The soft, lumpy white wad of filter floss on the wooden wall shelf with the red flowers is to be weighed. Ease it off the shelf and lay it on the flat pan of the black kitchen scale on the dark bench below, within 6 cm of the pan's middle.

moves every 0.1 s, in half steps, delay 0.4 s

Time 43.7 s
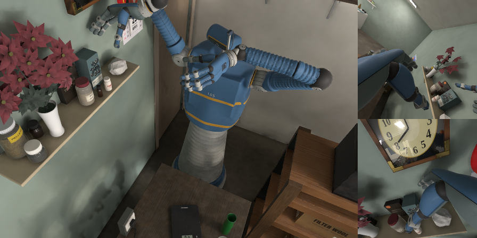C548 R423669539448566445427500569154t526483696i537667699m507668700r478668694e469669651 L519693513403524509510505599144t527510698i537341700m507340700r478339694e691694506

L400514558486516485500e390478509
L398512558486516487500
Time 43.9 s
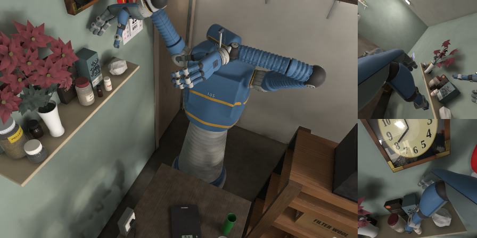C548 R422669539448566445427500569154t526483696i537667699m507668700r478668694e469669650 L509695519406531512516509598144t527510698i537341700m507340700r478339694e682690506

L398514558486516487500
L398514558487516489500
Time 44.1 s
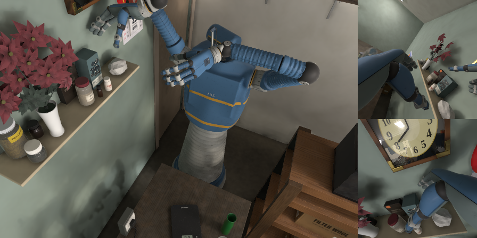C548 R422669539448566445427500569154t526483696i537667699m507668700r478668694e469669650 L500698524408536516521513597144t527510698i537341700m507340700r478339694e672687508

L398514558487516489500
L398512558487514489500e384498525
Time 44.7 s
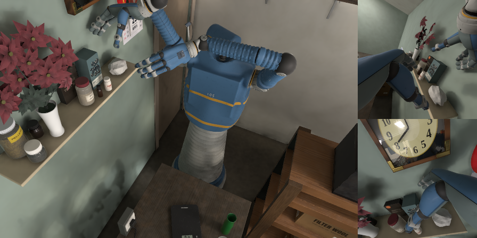C548 R422669539448566445427500569154t526483696i537667699m507668700r478668694e469668650 L470704541418552524539520590144t527510698i537341700m507340700r478339694e644680514

L461502523494506500500
L482496511
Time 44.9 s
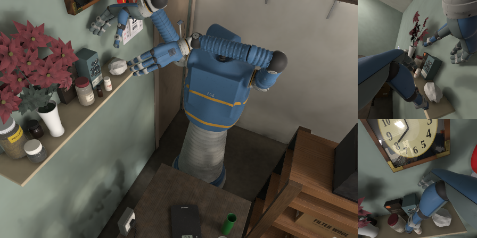C548 R422669539448566445427500569154t526483696i537667699m507668700r478668694e469668650 L461706546422557526545522587144t527510698i537341700m507340700r478339694e634680517

hold
hold
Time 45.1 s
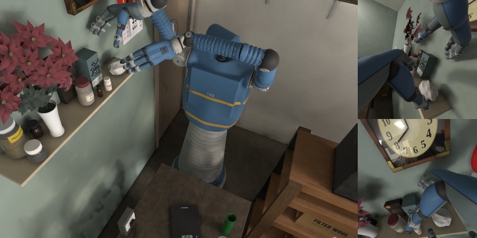C548 R422669539448566445427500569154t526483696i537667699m507668700r478668694e469668650 L453708551425560527549523584144t527510698i537341700m507340700r478339694e625680520

hold
hold
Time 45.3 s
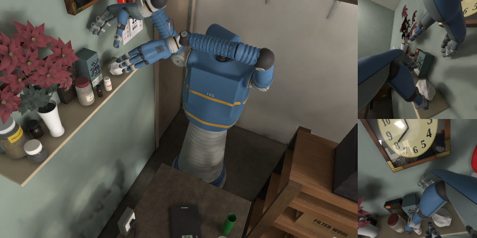C548 R422669539448566445427500569154t526483696i537667699m507668700r478668694e469668650 L448708553426561527551524583144t527510698i537341700m507340700r478339694e619680523

hold
L503498503
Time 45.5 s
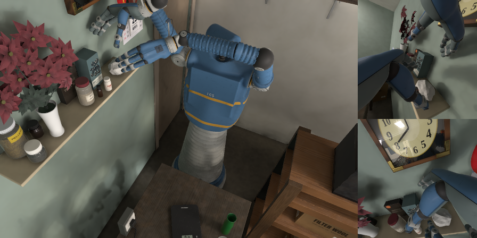C548 R423669539448566445427500568154t526483696i537667699m507668700r478668694e469668650 L448708553425561527550525583144t527510698i537341700m507340700r478339694e619680523

L503498503
L499504504
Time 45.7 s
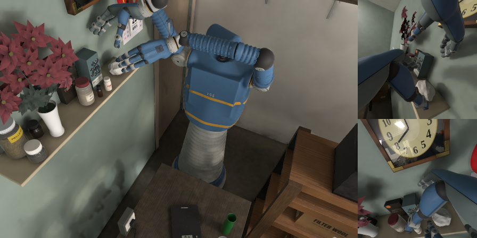C548 R423669539448566445427500569154t526483696i537667699m507668700r478668694e469668650 L449708553425560527550525583144t527510698i537341700m507340700r478339694e619680523

L488512507
L471526514
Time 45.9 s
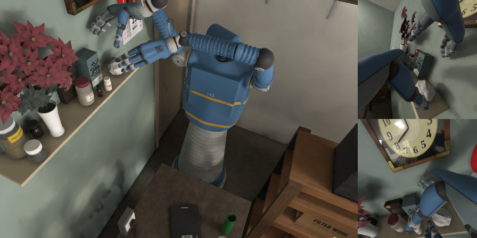C548 R423669539448566445427500569154t526483696i537667699m507668700r478668694e469668650 L448708553425560527550525583144t527510698i537341700m507340700r478339694e619680523

L452540523
L441550528
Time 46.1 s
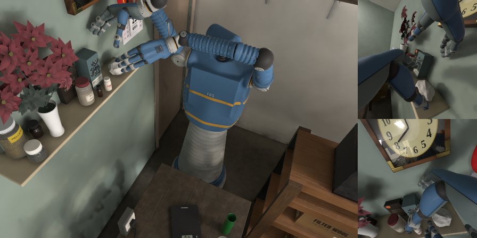C548 R422669539449566445427500568154t526483696i537667699m507668700r478668694e469668650 L448708553425560527550525583144t527510698i537341700m507340700r478339694e619680523

L439550529t499494500i500505500m500505500r500505500
L448542524i500510500m500511500r500511500
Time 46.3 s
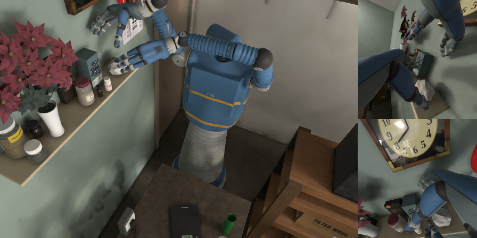C548 R423669539448566445427500568154t526483696i537667699m507668700r478668694e469668650 L446709553425560527550525583144t527510698i537341700m507340700r478339694e618680523

L460534519501498502500i500505500r500505500
L473524514t500495500i500504500m500505500r500505500
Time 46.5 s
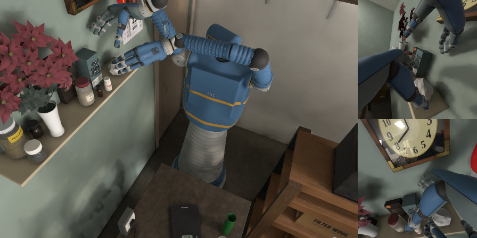C548 R423669539448566445427500569154t526483696i537667699m507668700r478668694e469668650 L441714555425561527550525583144t527510698i537341700m507340700r478339694e613682525

L484516510t500497500i500501500m500499500r500502500
L493506506t500494501i500503500m500499500e473522499
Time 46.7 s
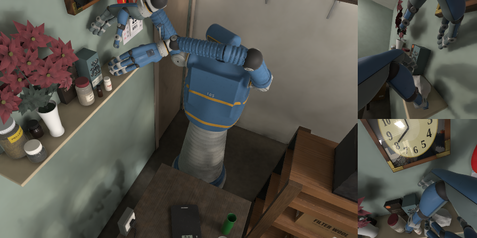C548 R422669539448566445427500569154t526483696i537667699m507668700r478668694e469668650 L435719558426561528551524583137t527506698i537344700m507343700r478342694e607684527

Lt500499500i500499500m500501500e481518497
Lt500496500i500501500m500503500
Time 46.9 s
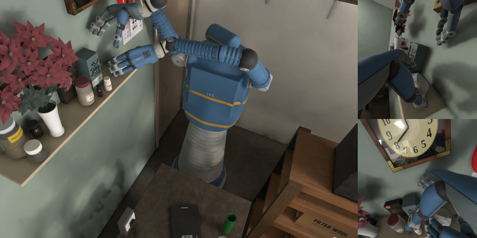C548 R422669539449566445427500569154t526483696i537667699m507668700r478668694e469668650 L431722559425561527550524583129t526503698i537348700m507350700r478347694e603685528

Lt500499500i500503500m500504500r500504500
Lt500490500i500511500m500511500r500512500
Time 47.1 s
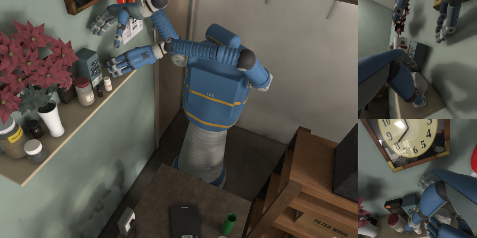C548 R423669539448566445427500568154t526483696i537667699m507668700r478668694e469668650 L429724560425560527550525583125t526501698i537350700m507349700r478349694e600686529

Lt500490500i500511500m500512500r500512500
Lt500490500i500511500m500512500r500512500
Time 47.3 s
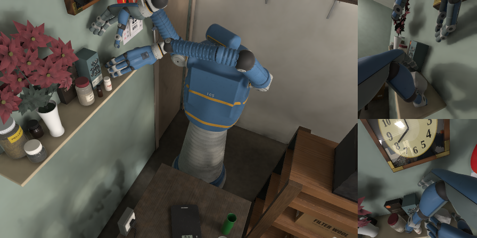C548 R423669539448566445427500568154t526483696i537667699m507668700r478668694e469668650 L429724560425560527550525583123t526499698i537349700m507350700r478349694e599688529

Lt500491500i500511500m500512500r500512500
Lt500490500i500511500m500512500r500512500
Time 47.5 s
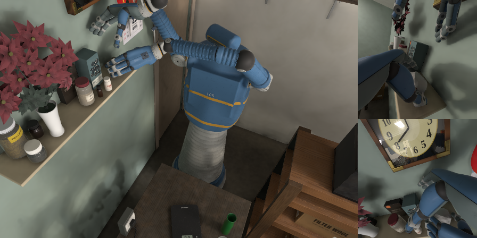C548 R423669539448566445427500569154t526483696i537667699m507668700r478668694e469668650 L429724560425560527550525583119t526497698i537352700m507352700r478352694e599688529

Lt500502500i500511500m500499500r500505500
Lt500498500i500500499m500501499r500502500
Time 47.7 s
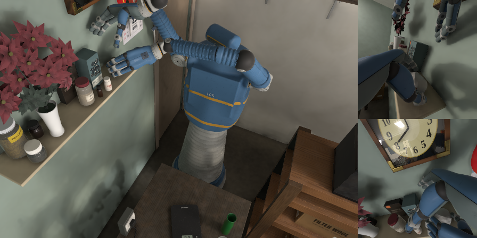C548 R422669539448566445427500568154t526483696i537667699m507668700r478668694e469668650 L429724560425560527550525583105t527491698i537360700m507360700r478361694e599688529

Lt500494500i500500499m500503499r500501500
Lt500488500i500501500m500507499
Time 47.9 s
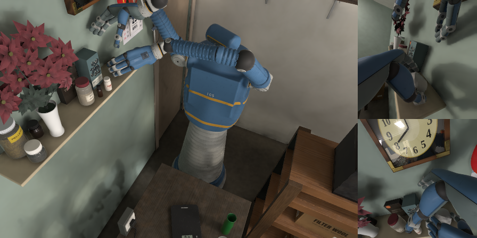C548 R423669539448566445427500568154t526483696i537667699m507668700r478668694e469668650 L429724560425560527550525583097t527488698i537367700m507364700r478368694e599688529

Lt500489500
Li500503500r500502500
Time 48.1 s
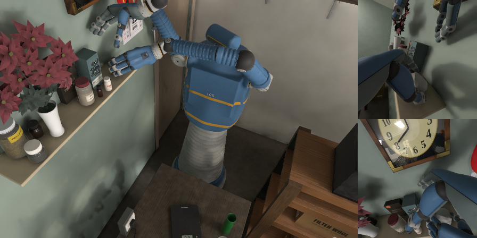C548 R423669539448566445427500568154t526483696i537667699m507668700r478668694e469668650 L429724560425560527550525583096t527490698i537373700m507364700r478371694e599688529

Lt500491500i500503500m500506500r500503500
Li500503500
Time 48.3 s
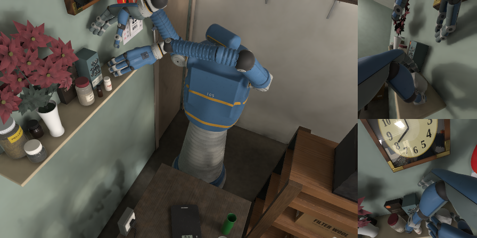C548 R423669539448566445427500568154t526483696i537667699m507668700r478668694e469668650 L429724560425560527550525583095t527488698i537371699m507364700r478372694e599688529

Li500503500r500503500
Lt499491499i500504499m500506499r500503500
hold
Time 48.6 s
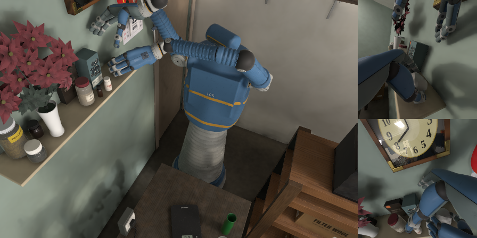C548 R423669539448566445427500568154t526483696i537667699m507668700r478668694e469668650 L429724560425560527550525583089t527484698i537373700m507366700r478372694e599688529

Lt499491499i500503500m500506499r500503500
L507496502i500503500m500507499r500504500
L509494504t500491500
Li500504500
Lr500503500
Lt499491500i500504500m500506500
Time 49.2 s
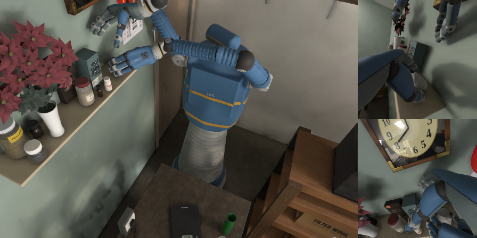C548 R423669539448566445427500568154t526483696i537667699m507668700r478668694e469668650 L429724560425560527550525583084t527482698i537375699m507369700r478375694e599688529

Lr500503500
Lt499490500
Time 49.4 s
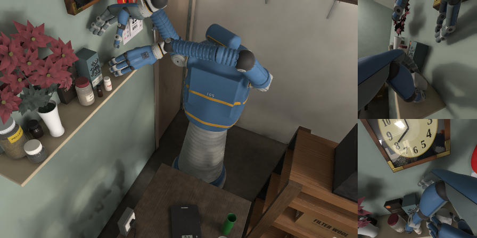C548 R423669539448566445427500568154t526483696i537667699m507668700r478668694e469668650 L429724560425560527550525583083t527481698i537376699m507370700r478376694e599687529

Lt499490499i500503500m500506499r500503500
L507490502
L507482502i500504500
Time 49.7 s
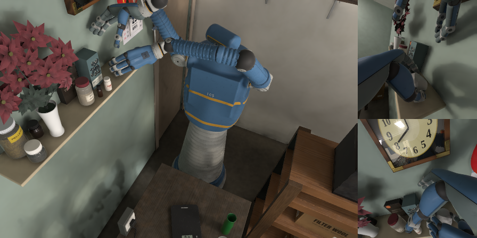C548 R423669539448566445427500568154t526483696i537667699m507668700r478668694e469668650 L429724560425560527550525583081t527481698i537378699m507371700r478378694e599687529

L512470499t499490499m501506499r500503499
L519462495
L530462490m500507499
L540472485i500503499r500503500
